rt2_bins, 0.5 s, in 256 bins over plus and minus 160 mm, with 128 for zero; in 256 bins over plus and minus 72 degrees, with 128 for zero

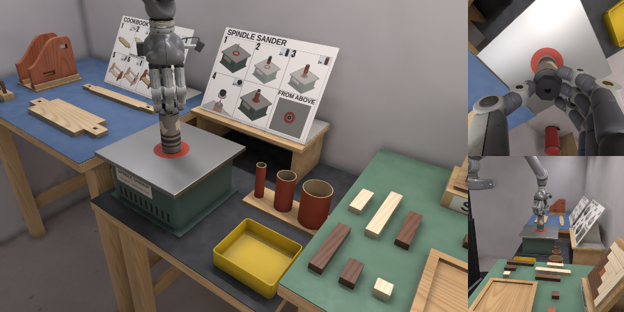R 612 79 1037, 0 0 -100, -49 -87 0, 37, tips 0 -29 176, 30 26 178, 0 32 178, -30 27 178. Camera 129 -654 1399, 60 60 -53, 71 -70 3

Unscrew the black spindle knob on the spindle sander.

0 127 128 128 128 128 215 224 128 143 124 128 119 127 128 118 126 128 119 125
